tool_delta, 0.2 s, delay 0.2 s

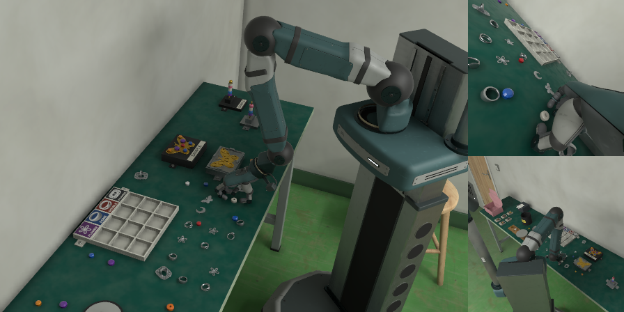R 63 1087 1209, -5 100 1, -98 -5 17, 23, tips 16 20 106, 16 73 108, 7 43 74. Base. Camera 1083, 4 60 80, 100 -6 0

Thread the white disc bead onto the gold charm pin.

R500500501500500500493t501505500i501495500m500500500 B500500500
